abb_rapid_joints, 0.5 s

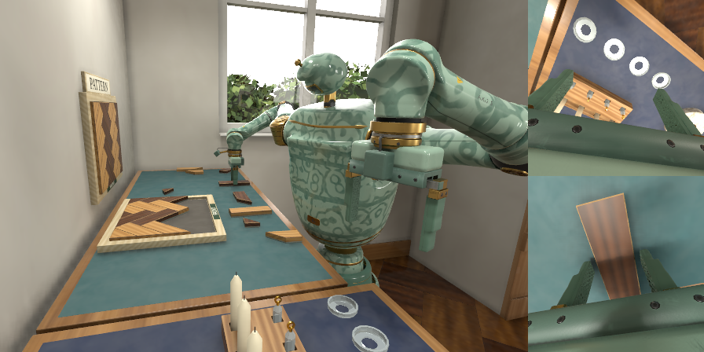R joints 81 136 -96 129 -112 74 -7, 166 -545 25, 0 -1 -100, -36 -93 1, 63. L joints 120 73 -86 94 152 -142 78, 482 456 214, -1 0 -100, 0 100 0, 110. Torso joints 212. Base. Camera 864 680 378, -57 -79 -23, -82 58 3
T_ROB_R: MoveAbsJ [81.4,136.4,-96.2,129.2,-112.1,73.5,-7.0], vmax, fine, tool0;
T_ROB_R: g_MoveTo 63.5;
T_ROB_L: MoveAbsJ [120.0,72.7,-85.7,93.8,151.6,-141.7,77.8], vmax, fine, tool0;
T_ROB_L: g_MoveTo 110.0;
Set_torso [212.2];
Set_base [0.0,0.0,0.0];

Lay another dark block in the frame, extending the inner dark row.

T_ROB_R: MoveAbsJ [81.4,136.3,-96.2,129.1,-112.1,73.5,-6.9], vmax, fine, tool0;
T_ROB_R: g_MoveTo 19.4;
Set_base [-0.1,0.1,0.0];
